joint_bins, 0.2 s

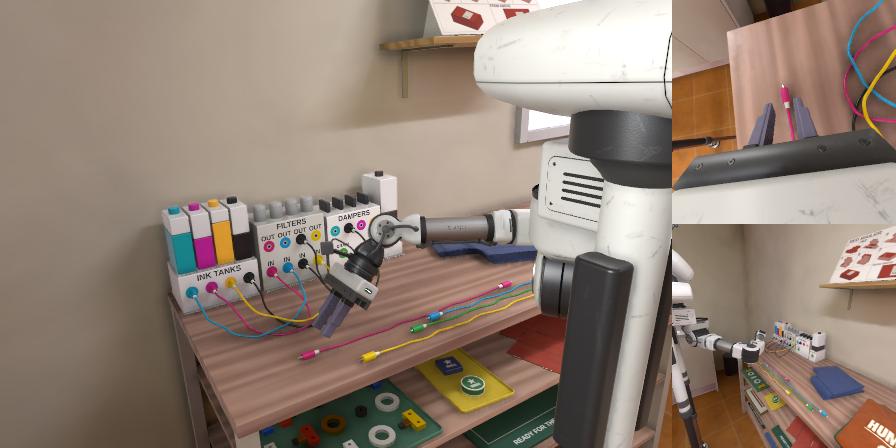R joints 60 82 -94 119 -75 55 -38, 664 150 58, 1 67 -74, 100 -1 0, 27. Torso joints 619. Base. Camera -79 507 532, 84 -45 -31, -49 -87 -6

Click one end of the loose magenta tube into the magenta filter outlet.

119 125 121 126 118 120 135 62 128 128 128 128
